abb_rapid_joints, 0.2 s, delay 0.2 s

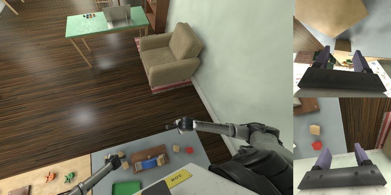R joints -10 56 -45 125 28 -75 -26, 206 -284 229, 0 0 -100, 99 -13 0, 64. L joints 11 39 -86 85 0 -75 -27, 208 320 50, 18 50 -85, -94 35 0, 64. Torso joints 643. Base. Camera 215 -23 1009, 38 -16 -91, -39 -92 0
T_ROB_R: MoveAbsJ [-10.0,55.7,-45.2,125.1,27.6,-75.2,-26.4], vmax, fine, tool0;
T_ROB_R: g_MoveTo 64.4;
T_ROB_L: MoveAbsJ [11.5,38.8,-85.8,84.5,0.1,-75.4,-27.4], vmax, fine, tool0;
T_ROB_L: g_MoveTo 64.0;
Set_torso [643.0];
Set_base [0.0,0.0,0.0];

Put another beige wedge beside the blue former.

T_ROB_L: MoveAbsJ [11.5,36.9,-85.6,77.1,0.0,-70.1,-27.6], vmax, fine, tool0;
T_ROB_L: g_MoveTo 24.0;
